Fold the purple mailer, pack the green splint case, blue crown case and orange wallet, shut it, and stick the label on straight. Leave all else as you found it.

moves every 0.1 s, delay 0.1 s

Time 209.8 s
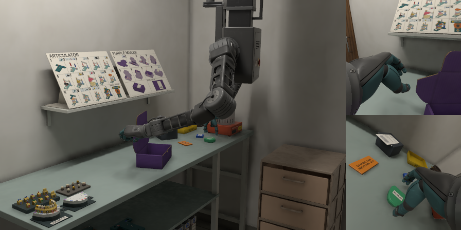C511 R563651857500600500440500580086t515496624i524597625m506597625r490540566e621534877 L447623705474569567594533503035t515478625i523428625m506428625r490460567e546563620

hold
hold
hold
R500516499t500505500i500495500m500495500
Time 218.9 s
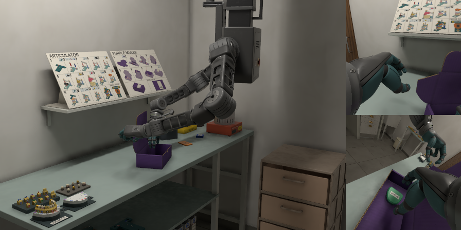C511 R477640749500600500471500404078t515500625i524593626m506593626r490540566e541567835 L447623705474569567594533503035t515478625i523428625m506428625r490460567e546563620

R528500552499517500500
R527501552499517499500
R527501552500517499500
R526500552500517500500
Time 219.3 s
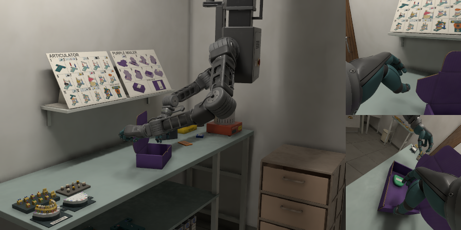C511 R488639770500600500449500414078t515500625i524593626m506593626r490540566e557565855 L448623705474569567595532503035t515478625i523428625m506428625r490460567e546563620

R527500552500517500500
R527501553500517499500
R527502552500516500500
R527502552500516500500
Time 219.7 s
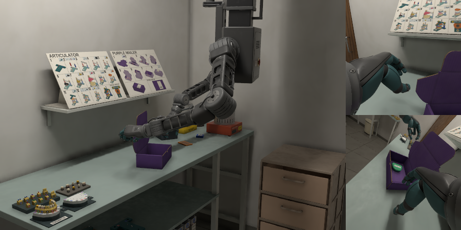C511 R499639791500600500430500428078t515500625i524593626m506593626r490540566e576560868 L448623705474569567595532503035t515478625i523428625m506428625r490460567e546563620

R527502552500517500500
R526502552500517500500
R526502552500517500500
R527502552500517499500
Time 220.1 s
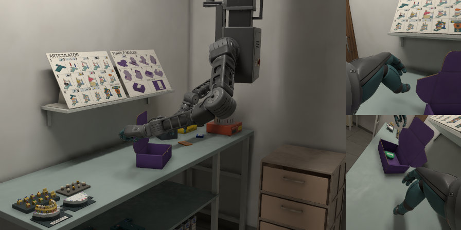C511 R509639812500600500416500446078t515500625i524593626m506593626r490540566e594552875 L447623705474569567595533503035t515478625i523428625m506428625r490460567e546563620

R526502552500517499500
R526503552501517500500
R526503552501517500500
R527502552500517500500
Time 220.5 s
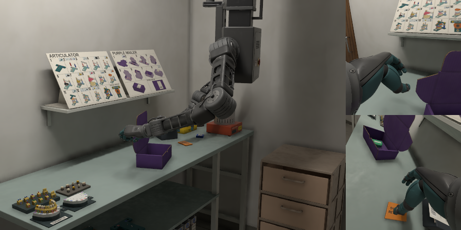C511 R520640833500600500405500468078t515500625i524593626m506593626r490540566e608541879 L447623705474569567595533503035t515478625i523428625m506428625r490460567e546563620

R527502553500517500500
R527503552500516500500
R526505550500516500500
R524508548500516500500
